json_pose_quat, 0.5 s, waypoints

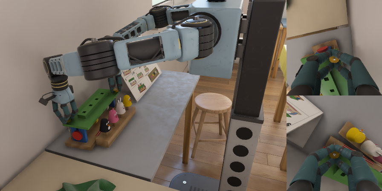R 482 1 122, 0 0 -100, -61 79 0, 0, tips 19 -3 130, 19 6 130, -19 5 131, -19 -3 130. L 542 293 123, -1 0 -100, 98 -21 -1, 0, tips 20 0 127, 19 -6 131, -19 -4 130, -19 4 130. Base. Camera -39 902 631, 34 -81 -47, -93 -37 -3
{"right": {"position": [0.482, 0.001, 0.122], "rotation": [0.003, -0.324, 0.946, 0.001], "gripper": 0.000, "thumb": [0.019, -0.003, 0.130], "index": [0.019, 0.006, 0.130], "middle": [-0.019, 0.005, 0.131], "ring": [-0.019, -0.003, 0.130]}, "left": {"position": [0.542, 0.293, 0.123], "rotation": [0.002, -0.779, -0.627, 0.002], "gripper": 0.000, "thumb": [0.020, 0.000, 0.127], "index": [0.019, -0.006, 0.131], "middle": [-0.019, -0.004, 0.130], "ring": [-0.019, 0.004, 0.130]}, "base": [0.000, 0.000, 0.000]}

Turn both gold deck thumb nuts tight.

{"right": {"position": [0.481, 0.002, 0.122], "rotation": [0.002, 0.008, 1.000, 0.002], "thumb": [0.019, -0.006, 0.128], "index": [0.019, 0.003, 0.126], "middle": [-0.019, 0.002, 0.126], "ring": [-0.019, -0.002, 0.126]}, "left": {"position": [0.542, 0.293, 0.122], "rotation": [0.001, -0.945, -0.328, -0.001], "thumb": [0.018, 0.007, 0.128], "index": [0.019, -0.003, 0.126], "middle": [-0.019, -0.002, 0.126], "ring": [-0.019, 0.002, 0.126]}}
